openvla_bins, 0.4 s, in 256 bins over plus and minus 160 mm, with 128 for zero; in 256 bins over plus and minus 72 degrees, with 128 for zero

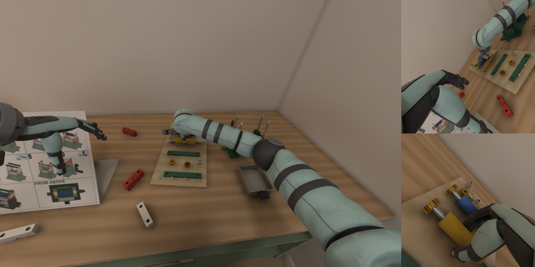R -74 34 667, -4 78 63, 1 -63 78, 41, tips 13 12 105, 20 66 105, 5 66 105. L -263 40 303, -2 72 69, -27 66 -70, 81, tips 13 11 103, 21 -89 104, 5 -90 105. Base. Camera 476, 4 -78 -63

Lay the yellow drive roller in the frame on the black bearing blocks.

128 128 128 128 128 128 87 128 131 128 128 124 128 128 124 128 128 128 128 128 128 128 255 128 128 128 128 128 128 128 128 128 128 128 128
